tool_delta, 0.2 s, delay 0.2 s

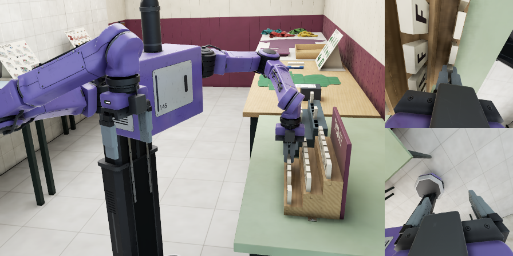R -149 318 786, 0 100 0, -58 0 -81, 94. L 315 583 1255, 1 100 -1, -98 1 22, 11. Base. Camera 648, -1 34 94, 100 4 0

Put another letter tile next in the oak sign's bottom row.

R500500500 L500500501500500500515 B500500500
